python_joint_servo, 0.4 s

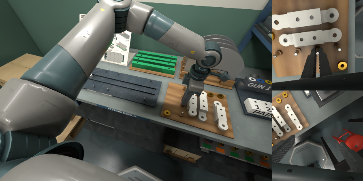R joints 129 53 -90 125 -58 106 -73, 420 -283 312, 7 -10 -99, -54 -84 4, 128. L joints 106 10 -110 100 -77 71 3, 545 -32 46, 0 0 -100, -99 -13 0, 8. Torso joints 548. Base. Head 26 48. Camera 127 33 512, 61 29 -74, 43 -90 0
right.servo_j([2.251, 0.933, -1.562, 2.175, -1.015, 1.855, -1.280])
right.gripper.move(0.128)
left.servo_j([1.851, 0.177, -1.921, 1.754, -1.342, 1.238, 0.049])
left.gripper.move(0.008)
torso.move(0.548)
base.move(0.000, 0.000, 0.000)
head.move(0.448, 0.830)

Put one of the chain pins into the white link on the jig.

right.servo_j([2.251, 0.931, -1.563, 2.175, -1.015, 1.855, -1.279])
left.servo_j([1.934, 0.262, -1.886, 1.806, -1.268, 1.293, 0.004])
left.gripper.move(0.000)
